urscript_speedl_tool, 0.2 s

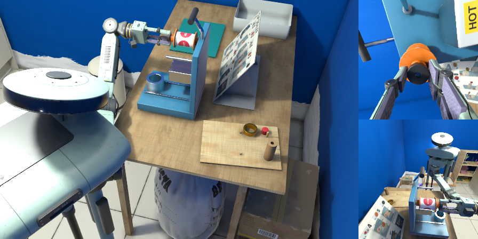R -33 912 1358, 97 0 -25, 6 97 22, 37. Base. Camera 1196, 2 72 69, 100 -2 0

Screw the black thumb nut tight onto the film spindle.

speedl(in_tool([0.000, 0.000, 0.000, 0.00, 0.00, 0.00]), a=5)
rq_move(148)
set_base([0.000, 0.000, 0.00])
